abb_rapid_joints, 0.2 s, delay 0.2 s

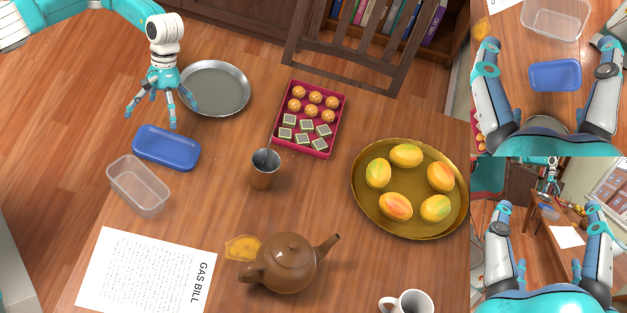R joints 51 25 -13 85 115 -88 55, 458 -61 265, -33 92 -19, 90 26 -34, 126, tips 0 -73 123, 72 0 123, 0 72 123, -72 0 123. L joints -42 60 58 119 -86 84 -104, 243 575 145, 43 -17 -89, -18 -98 11, 126, tips 0 85 115, 84 0 116, 0 -84 116, -84 0 116. Torso joints 371. Camera 1272 -6 1634, -46 37 -81, 47 87 13
T_ROB_R: MoveAbsJ [51.4,25.1,-13.5,84.8,115.4,-88.4,54.7], vmax, fine, tool0;
T_ROB_R: g_MoveTo 126.1;
T_ROB_R: Set_thumb [0.0,-72.5,123.2];
T_ROB_R: Set_index [72.4,0.0,123.3];
T_ROB_R: Set_middle [0.0,72.4,123.3];
T_ROB_R: Set_ring [-72.4,0.0,123.3];
T_ROB_L: MoveAbsJ [-42.5,60.0,57.7,118.7,-86.5,84.0,-104.5], vmax, fine, tool0;
T_ROB_L: g_MoveTo 126.1;
T_ROB_L: Set_thumb [0.0,85.0,115.2];
T_ROB_L: Set_index [84.2,0.0,115.8];
T_ROB_L: Set_middle [0.0,-84.2,115.8];
T_ROB_L: Set_ring [-84.2,0.0,115.8];
Set_torso [370.9];

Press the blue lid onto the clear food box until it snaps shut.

T_ROB_L: MoveAbsJ [-40.1,72.7,42.7,113.1,-92.5,85.2,-92.6], vmax, fine, tool0;
T_ROB_L: Set_thumb [0.0,85.2,115.1];
T_ROB_L: Set_index [85.2,0.0,115.2];
T_ROB_L: Set_middle [0.0,-85.2,115.2];
T_ROB_L: Set_ring [-85.2,0.0,115.2];
